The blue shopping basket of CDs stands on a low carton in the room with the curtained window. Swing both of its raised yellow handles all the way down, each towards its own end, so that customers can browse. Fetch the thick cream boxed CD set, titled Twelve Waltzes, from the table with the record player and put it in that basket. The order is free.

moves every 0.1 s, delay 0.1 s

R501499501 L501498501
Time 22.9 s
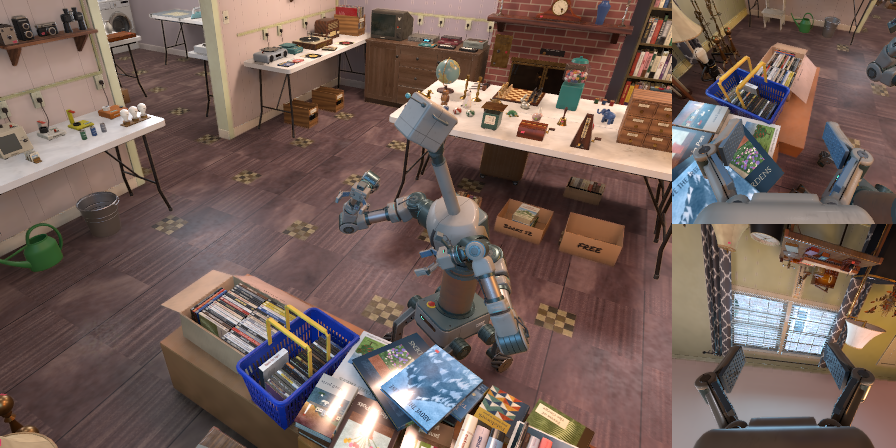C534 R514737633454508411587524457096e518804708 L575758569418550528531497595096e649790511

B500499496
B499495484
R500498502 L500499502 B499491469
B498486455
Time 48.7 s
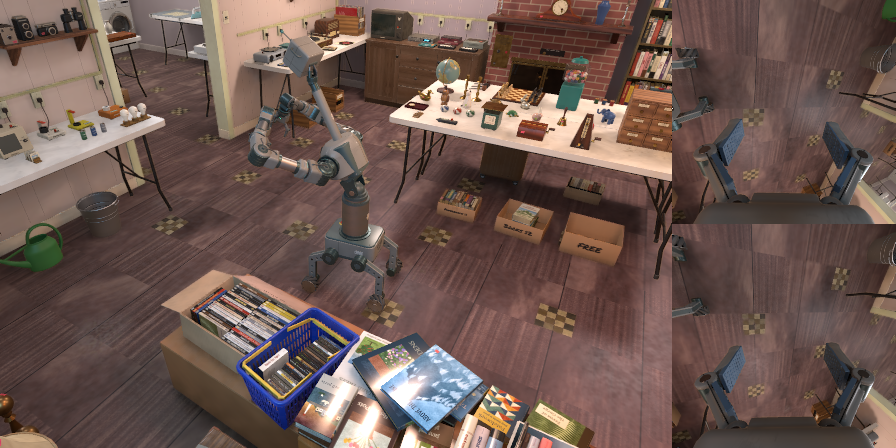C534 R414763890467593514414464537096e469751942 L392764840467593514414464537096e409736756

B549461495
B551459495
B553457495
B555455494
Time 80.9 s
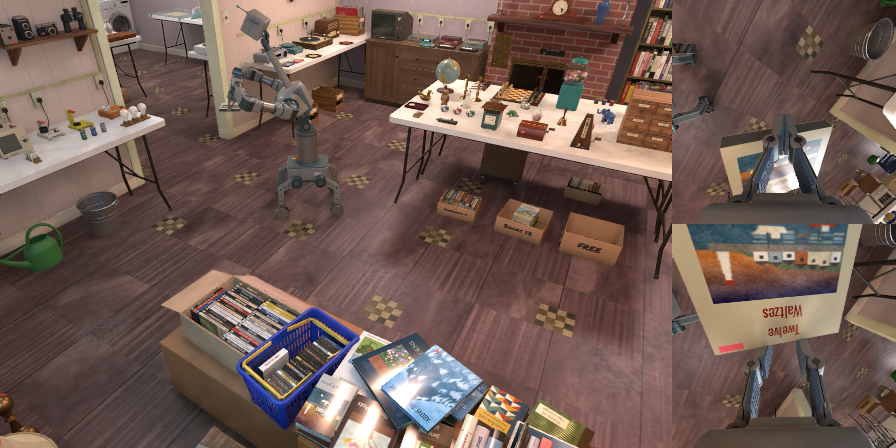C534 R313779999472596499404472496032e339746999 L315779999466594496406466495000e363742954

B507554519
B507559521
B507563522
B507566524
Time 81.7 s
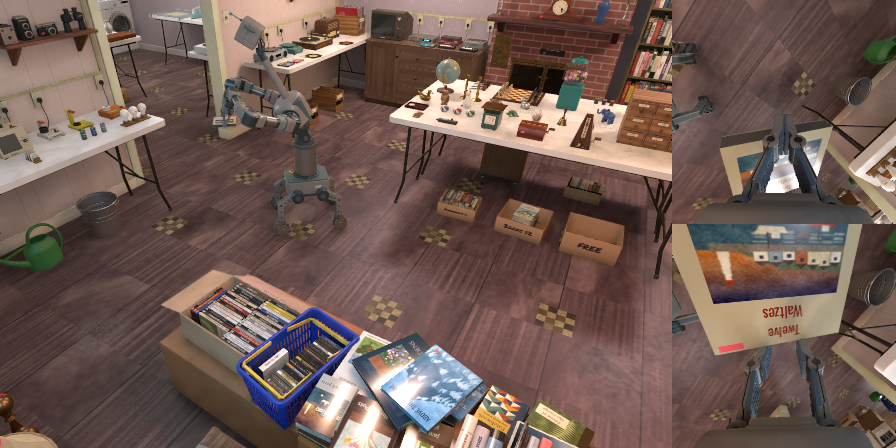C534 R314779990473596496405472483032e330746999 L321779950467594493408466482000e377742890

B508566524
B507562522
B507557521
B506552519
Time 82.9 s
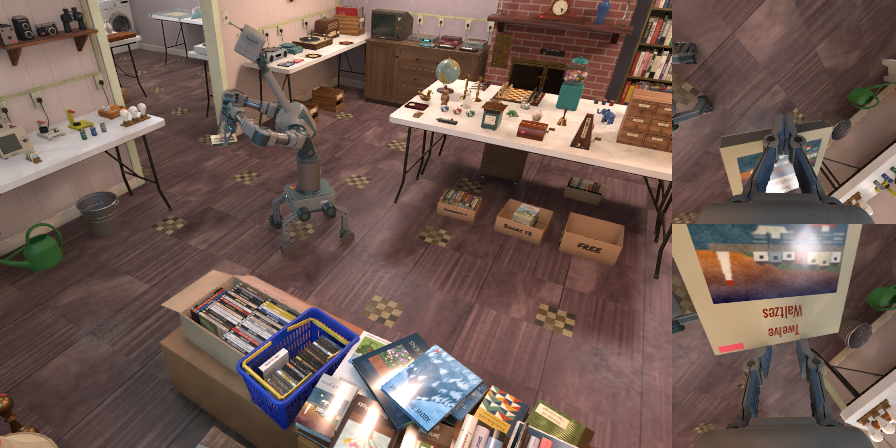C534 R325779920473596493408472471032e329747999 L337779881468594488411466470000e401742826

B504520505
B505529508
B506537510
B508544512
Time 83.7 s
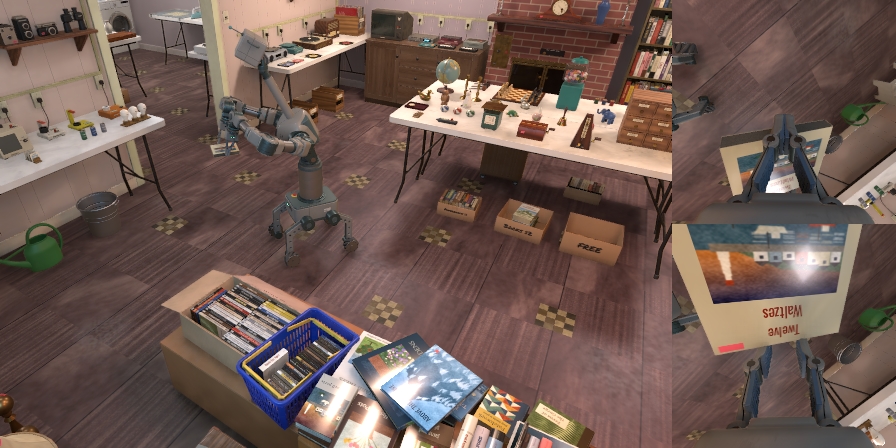C534 R333779880474596491410472465032e332746963 L348779842469594486413466465000e415742793

B511566519
B512568520
B512569521
B512569521
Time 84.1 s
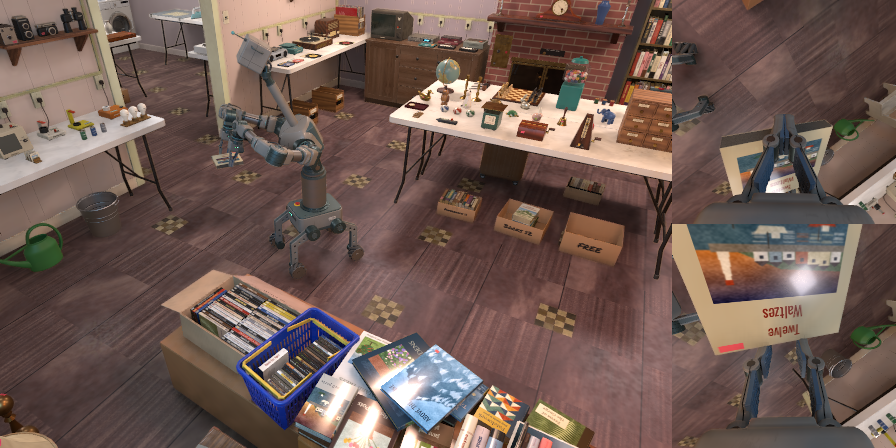C534 R345779839475596489413472459032e339746918 L362779803470594484416466459000e434742755

B511568520
B511565519
B510562518
B510557517
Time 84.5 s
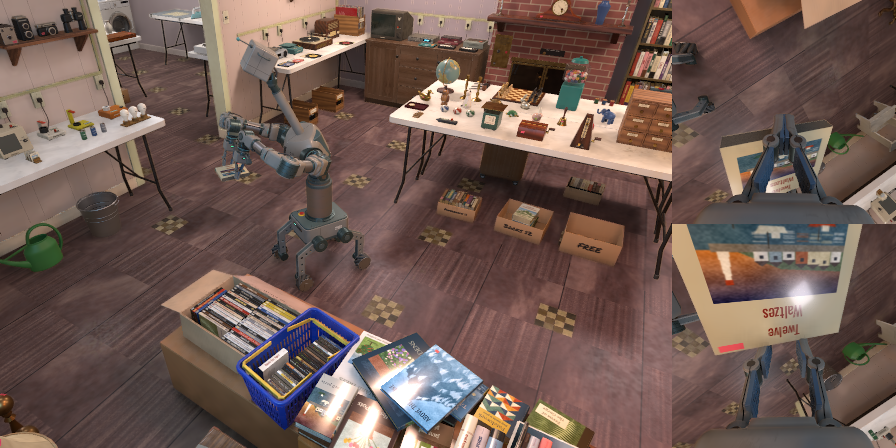C534 R357779804475596488415472454032e346747883 L376779768471594483418466454000e451742726

B509552515
B508546514
B507539512
B506531509
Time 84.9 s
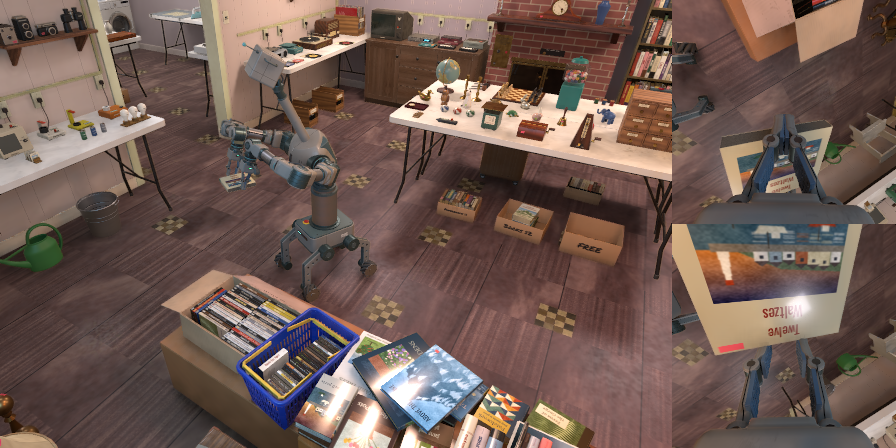C534 R367779779476596487417472451032e353747859 L388779745471594481420466450000e463742705

B505523507
B503515505
B501507502
hold
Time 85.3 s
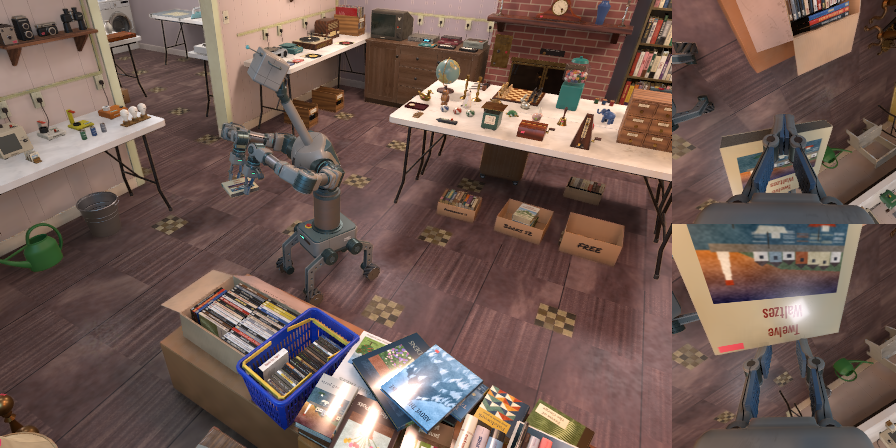C534 R371779770476596487418472450032e355747851 L392779736472594481421466449000e467742699

hold
hold
L499498504
hold
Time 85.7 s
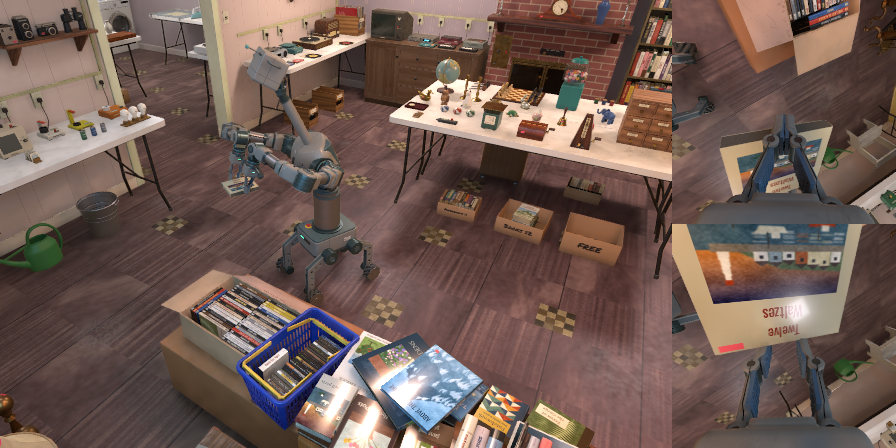C534 R370779772476596486418472450032e355747851 L391779738472594480421466449000e468742699

hold
hold
hold
hold
R501503495 L495503503
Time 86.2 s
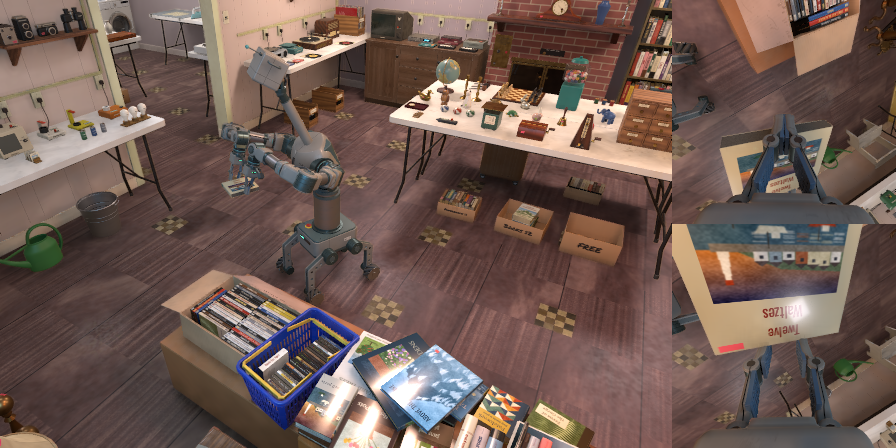C534 R371779771476596486418472450032e355747850 L392779737472594481421466449000e469742698

R497509492 L491510500
R492519487499499499500 L486519496
R488526484 L481525492501501501500
R486530482498500499500 L478530490501502501500
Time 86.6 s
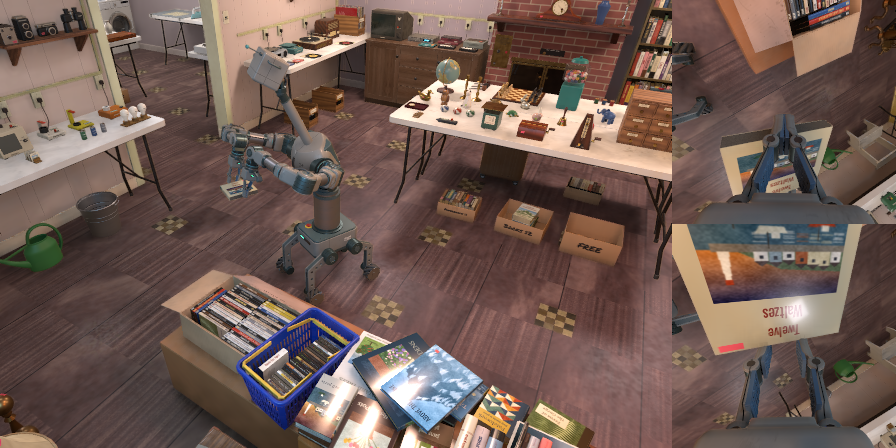C534 R367785768476596487418473450032e354751848 L388786734472594481421466449000e467747697

R485532481 L478532489
R485532481498500500500 L478532489
R485532481 L477532489501502502500
R485532481498500500500 L477532490
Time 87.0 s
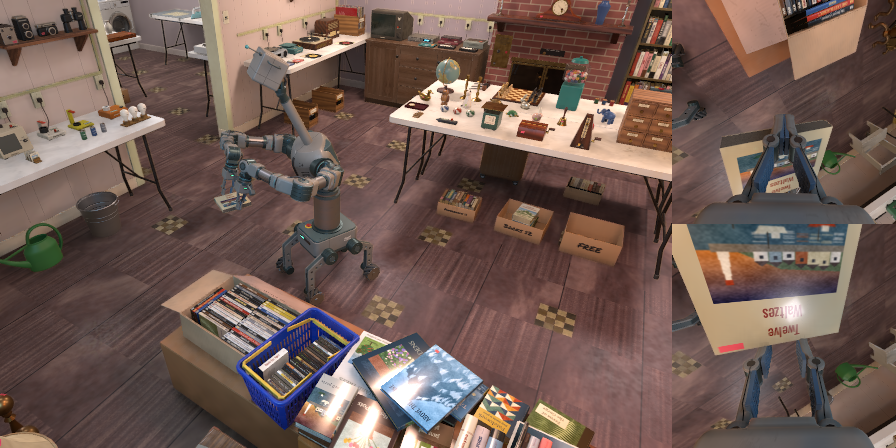C534 R360798762476596487417473451032e353758846 L380798728472594481420467450000e464753696

R485533481 L477532489500502501500
R484533480 L477532490500502501500
R485533480498500499500 L477532490
R485532481 L477532490501502502500
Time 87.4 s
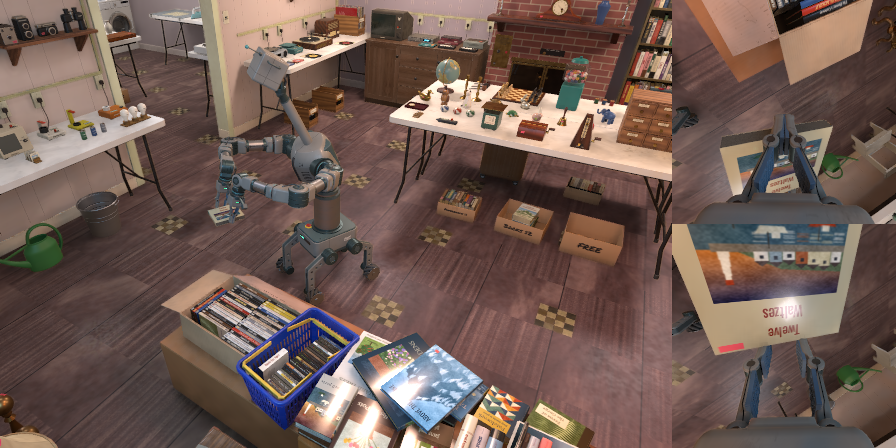C534 R350815754476596487417473452032e354768840 L370815720472594482419467451000e458764697

R485532481498500500500 L477532490
R486531481 L478530491
R487529481 L479529492
R491522484498500500500 L482522495500502502500
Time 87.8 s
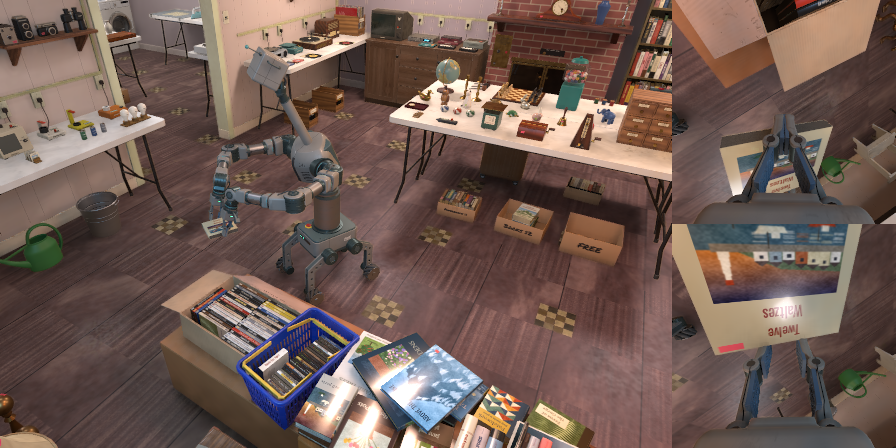C534 R341830748476596488416473453032e356776834 L361830713472594482419467452000e453772699

R496515488 L487514499
R501506492 L492505503
R504501494 L495500506501501501500
hold
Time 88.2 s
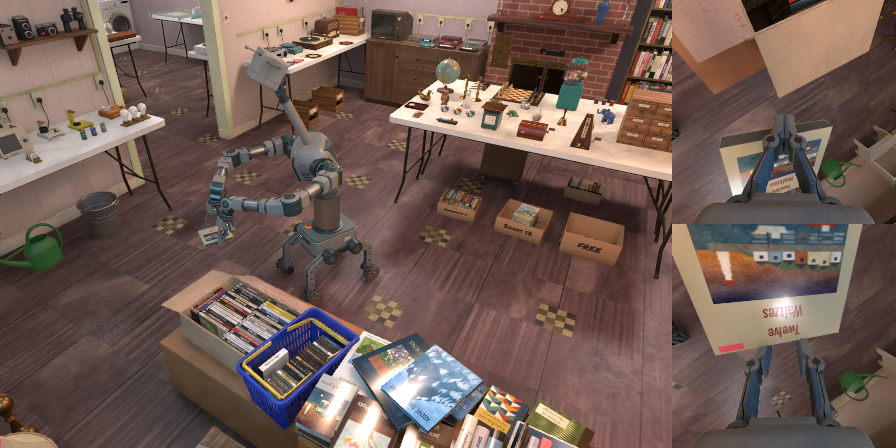C534 R338836745476596488415473454032e357778831 L357836709471594482418466453000e451775701

R505497496
hold
B500503501
B501509503
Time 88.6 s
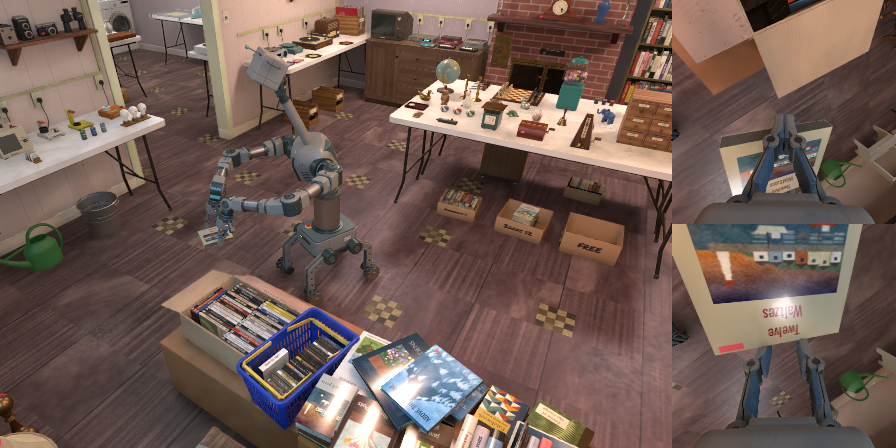C534 R338836744476596488415473454032e358778831 L357837709471594482418466453000e452775700

B502517505
B503525508
B503532510
B504538512
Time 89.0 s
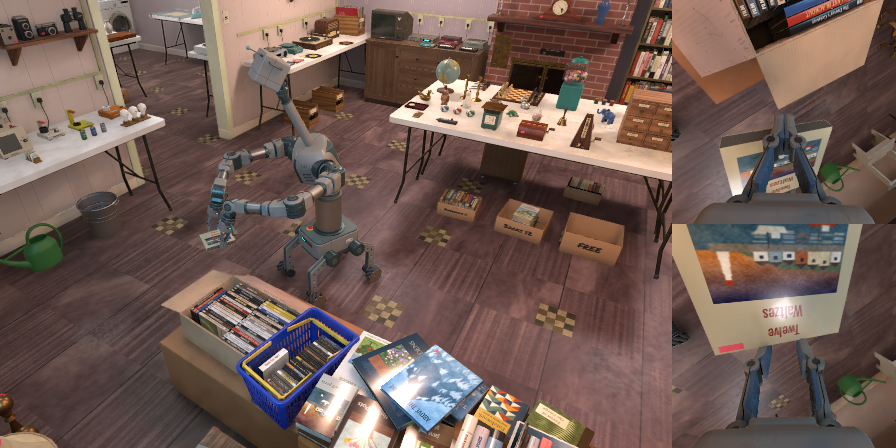C534 R343836735476596487416473453032e360778823 L363836700472594481419466452000e456775694

B505544515
B505549517
B505554518
B506559519
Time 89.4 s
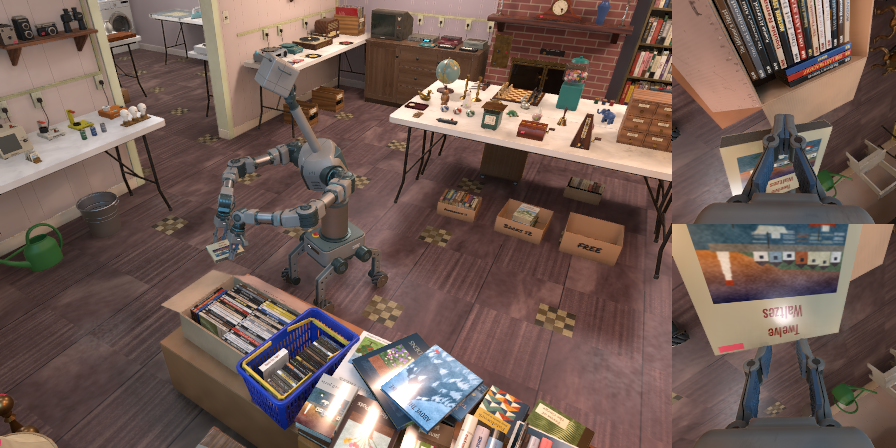C534 R358836710477596486419473449032e370778801 L379837676473594480422466448000e472775676

B506563521
B506566522
B507569523
B507571524
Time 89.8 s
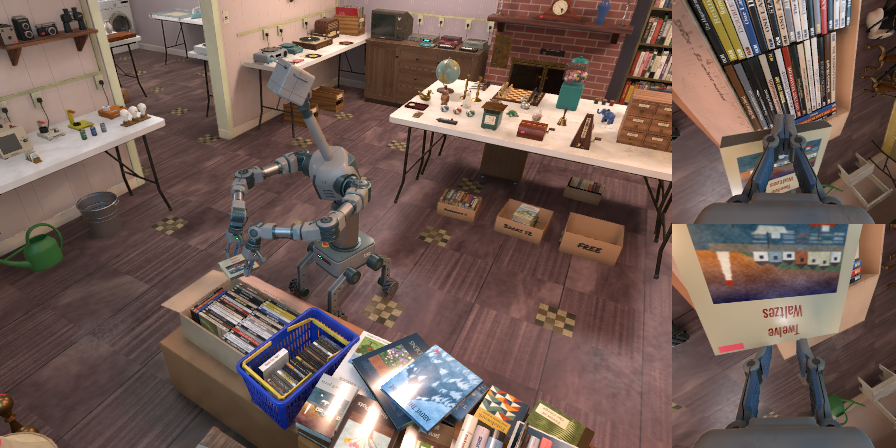C534 R380836678478596485422473444032e386778770 L403837645474594478425466443000e495775652

B507571524
B507571524
B507571524
B506569523
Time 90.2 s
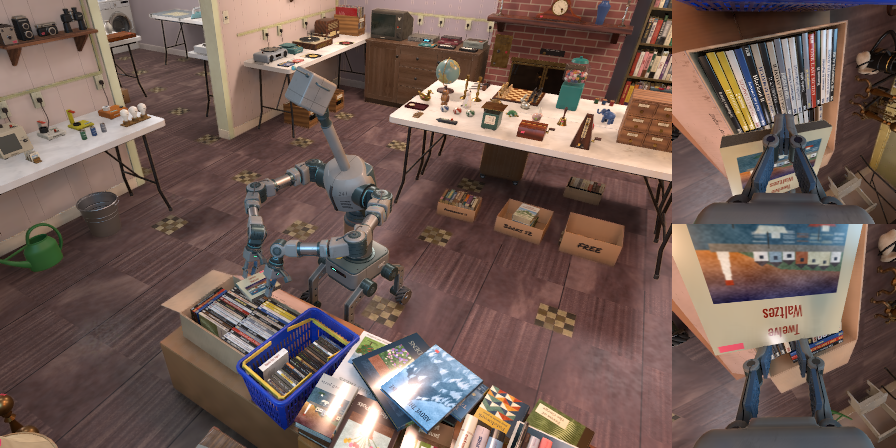C534 R407836642479596483426473438032e406778735 L433837612475594477429466438000e523775625

B506567522
B506563521
B506559520
B506555519
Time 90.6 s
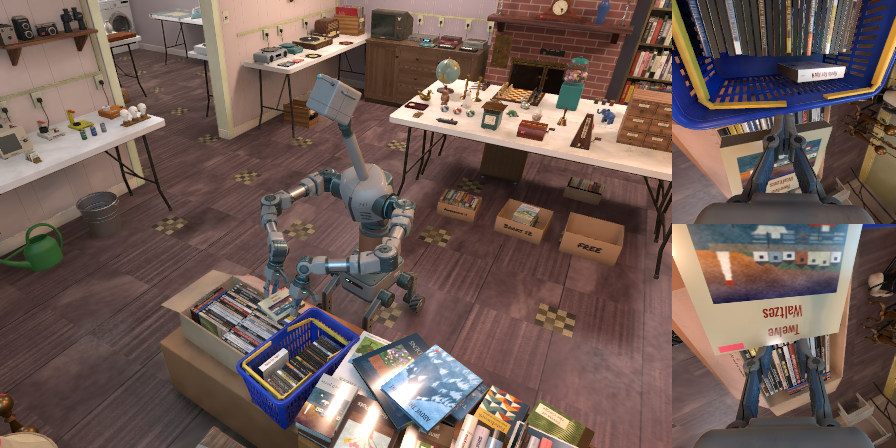C534 R437836609480596482431473433032e432778698 L465837580477594475434466433000e558775598

B505550517
B505545515
B504538513
B503532510
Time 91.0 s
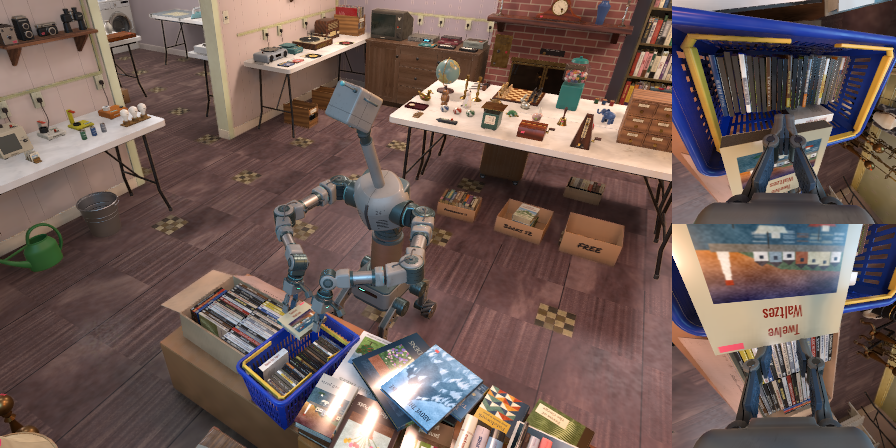C534 R457836589480596481434473430032e448778678 L487837561478594474438466430000e578775583

B502524508
B502517506
B501510504
hold
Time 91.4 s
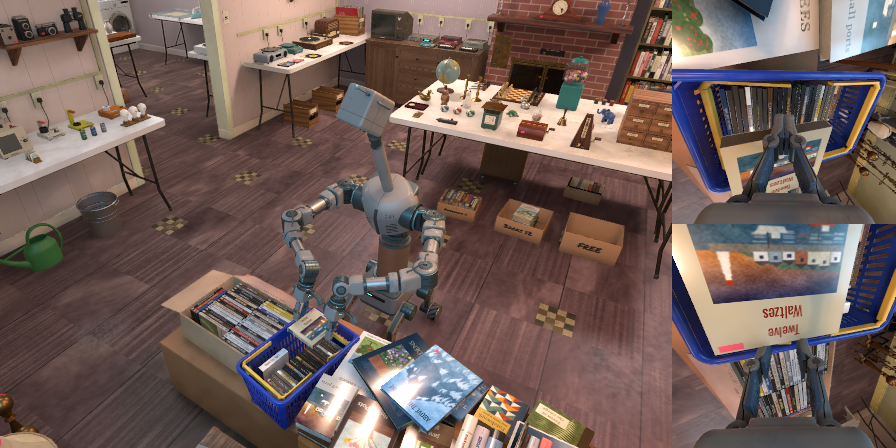C534 R465836581481596481436473428032e454778670 L496837554479594474439466429000e586775578

hold
hold
hold
hold
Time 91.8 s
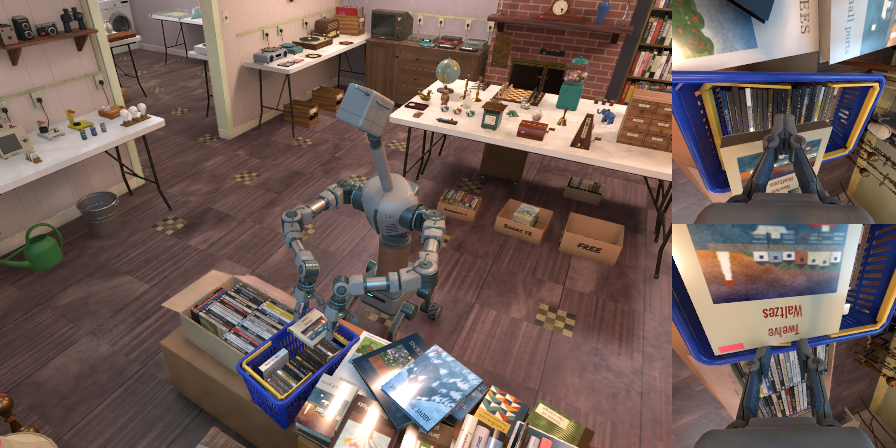C534 R465836582481596480436473428032e454778670 L495837555479594473439466429000e586775578

R508497497
R508502499 L496502508
R507509501 L495509510
R507517502 L495517511
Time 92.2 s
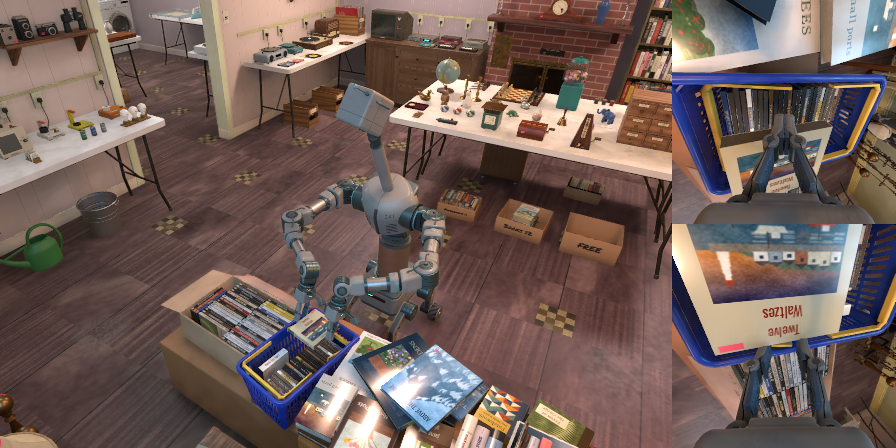C534 R466838582481596480436473428032e455779670 L496838555479594473439466429000e587775578

R507522503 L495522512501502501500
R508524504498500499500 L495524512
R508523503 L495523512
R508521501 L495520511
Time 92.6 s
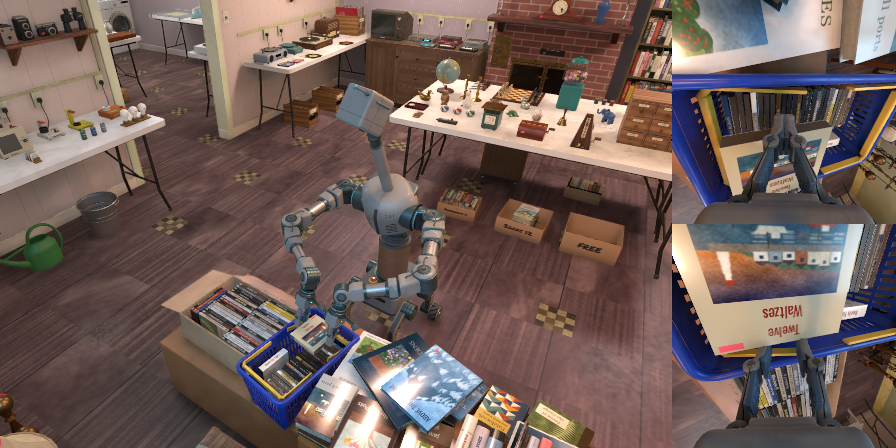C534 R466849584481596480435473429032e454785671 L496850557479594474438466429000e586782578

R507518500 L495518509
R507516498 L494516508
R507516497 L495515507
R507516498 L495515508
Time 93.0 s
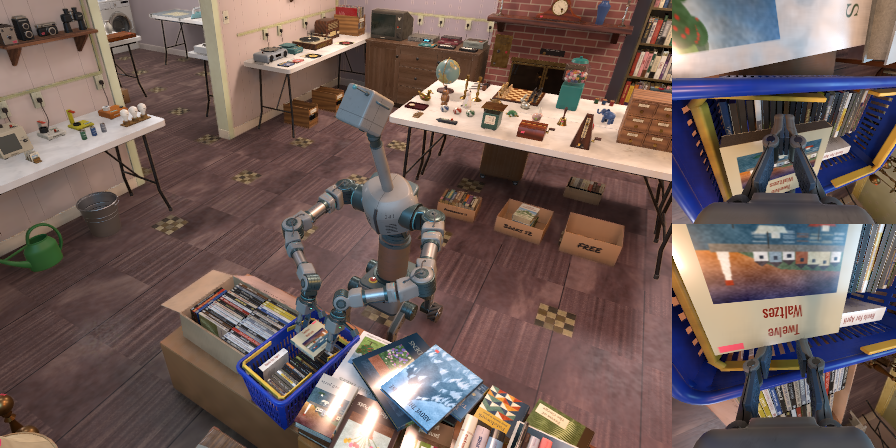C534 R466858585481596480435473429032e455790671 L496858558479594474438466429000e585786579

R508515498 L494515508
R507513497 L494514507
R507511497 L494512507
R508506497 L495506507
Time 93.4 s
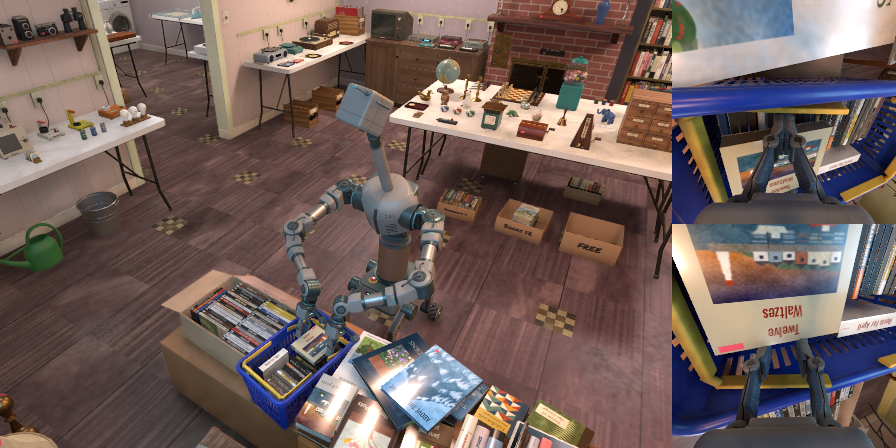C534 R466865585481596481435472429032e456794671 L496866558479594474438466429000e584790580

hold
hold
R507497497
R507499497 L494499507
R507500497 L494501507
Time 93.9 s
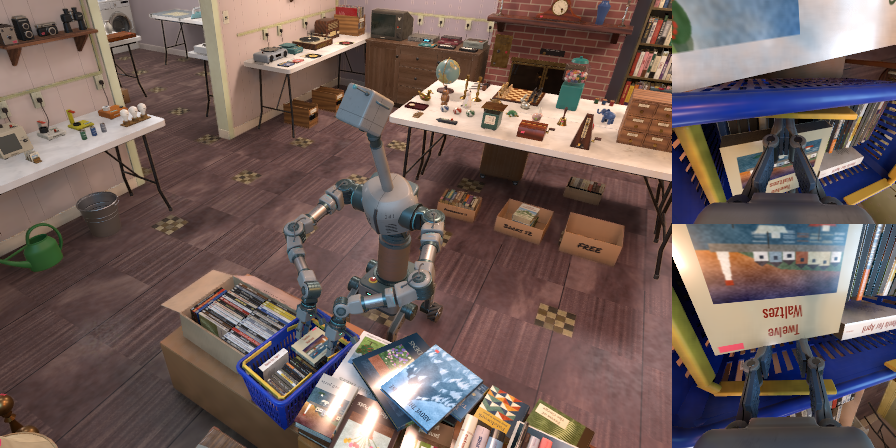C534 R466866585481596480435472429032e456794671 L496867558479594473438466429000e584791580

R508501497 L494501507
R508501497 L495501507
R508501497 L495501508
R507501497 L494501508
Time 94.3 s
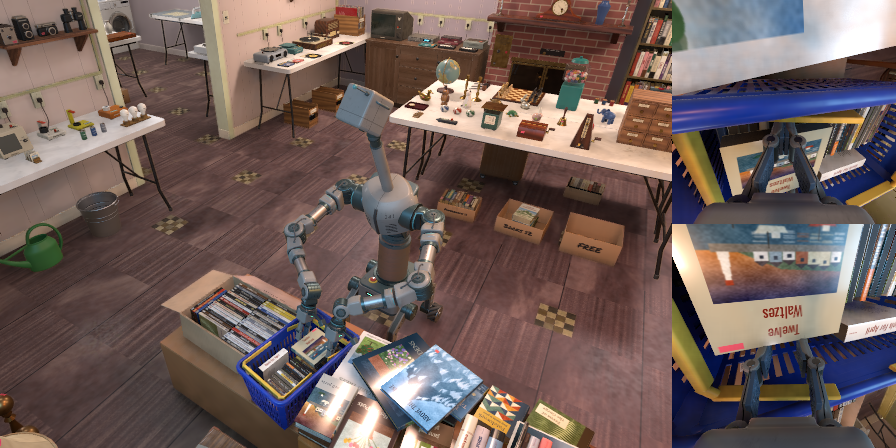C534 R466868585481596480435472429032e457795671 L496868558479594473438466429000e584792581

R507501497 L494501507
R500498501500500500500 L501498501500500500500
hold
hold
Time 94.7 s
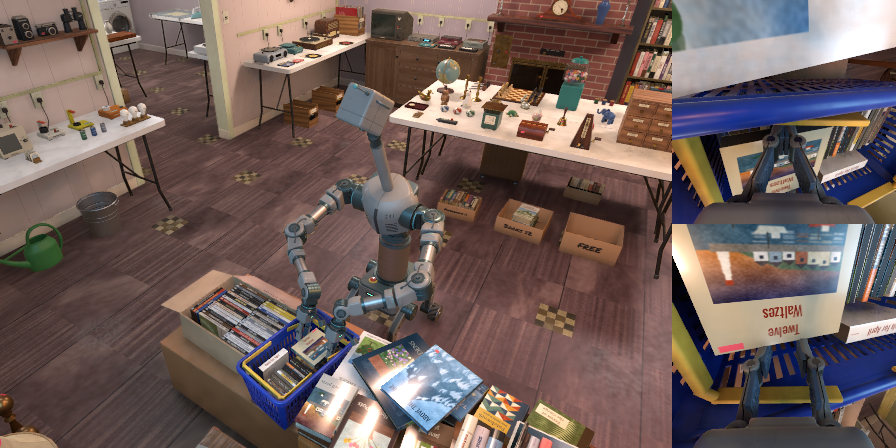C534 R466868585480596481435473429032e457795671 L496869558479594473438466429000e584792581

L500497501
hold
L501497501
R500495502 L501494500
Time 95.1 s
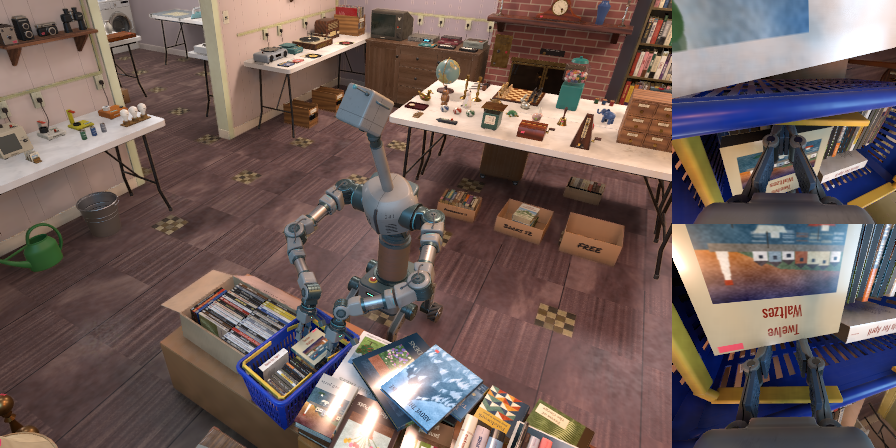C534 R466869585480596481435472429032e457795671 L496869558479594474438466429000e584792581

R499491503 L502491500
R499486503 L502487500
R499481502 L502482500
R499474502 L501474500
